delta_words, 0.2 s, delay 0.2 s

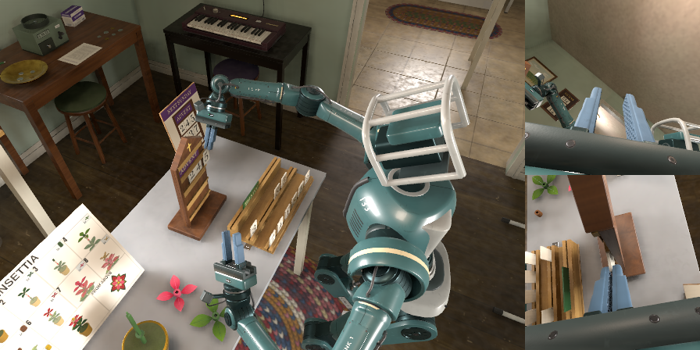R -184 888 969, -22 82 -53, -92 1 39, 3. L -79 807 547, -8 -78 62, 72 -48 -51, 30. Base. Camera 1893, 0 73 68, 100 0 0

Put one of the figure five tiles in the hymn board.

R left 6 near 11 tipnear 1 tipleft 1 close 3
